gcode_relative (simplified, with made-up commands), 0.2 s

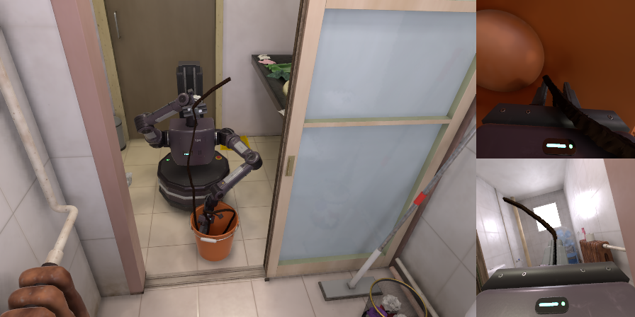R 569 19 959, 92 -6 38, 0 -99 -16, 4. L 557 37 142, 48 -29 -83, 60 -58 55, 31. Camera 1818 22 1556, -82 13 -56, 13 99 4

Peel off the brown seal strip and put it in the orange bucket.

T1 G91 G1 X-1.7 Y-0.7 Z0.2 A0.0 B0.0 C0.0 S0.4
T2 G91 G1 X-0.5 Y0.7 Z0.9 A0.0 B0.0 C0.0 S33.8
